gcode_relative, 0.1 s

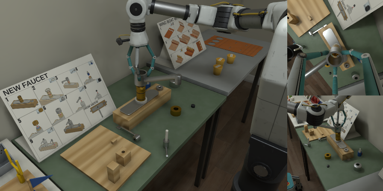R 582 -176 205, -5 0 -100, 51 -86 -2, 50, tips 0 -31 198, 26 16 198, -27 16 199. Base. Camera -18 521 718, 53 -64 -56, -77 -64 0

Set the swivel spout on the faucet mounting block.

G91 G1 X-0.2 Y0.0 Z-3.2 A0.0 B0.0 C0.0 S34.8
